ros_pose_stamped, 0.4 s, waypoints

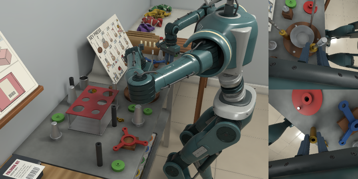R 345 -213 63, 1 0 -100, 94 -35 0, 20. L 338 127 148, 0 -61 -79, -100 0 0, 20. Base. Camera -162 1244 828, 38 -76 -53, -89 -45 1
right_pose: {position: {x: 0.3451, y: -0.2132, z: 0.0633}, orientation: {x: -0.820, y: -0.572, z: -0.003, w: 0.000}}
right_gripper: {position: 0.0202}
left_pose: {position: {x: 0.3379, y: 0.1273, z: 0.1476}, orientation: {x: 0.668, y: -0.670, z: 0.229, w: 0.229}}
left_gripper: {position: 0.0203}
base: {forward: 0.0000, left: 0.0000, turn_left: 0.000}

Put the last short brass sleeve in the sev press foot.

right_pose: {position: {x: 0.3453, y: -0.2132, z: 0.0633}, orientation: {x: -0.820, y: -0.572, z: -0.004, w: -0.001}}
right_gripper: {position: 0.0174}
left_pose: {position: {x: 0.3376, y: 0.1270, z: 0.0920}, orientation: {x: 0.668, y: -0.670, z: 0.229, w: 0.229}}
left_gripper: {position: 0.0170}
